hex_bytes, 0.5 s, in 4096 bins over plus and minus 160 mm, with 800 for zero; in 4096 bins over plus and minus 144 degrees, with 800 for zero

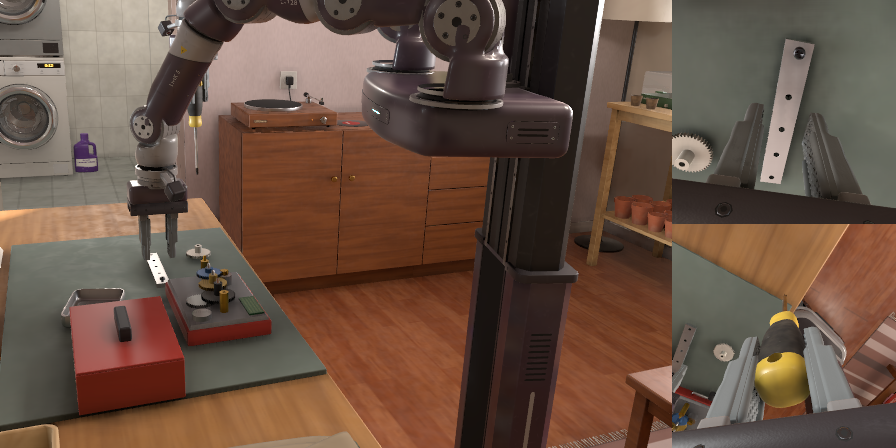R -283 208 1432, 0 100 -1, 47 1 88, 32. L -293 435 1133, -1 100 1, -92 -1 -38, 33. Base. Camera 1331, 1 31 95, 100 -4 0

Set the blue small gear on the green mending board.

7F58017F87FF808800FFFC7C62153A800804800AF6800800800
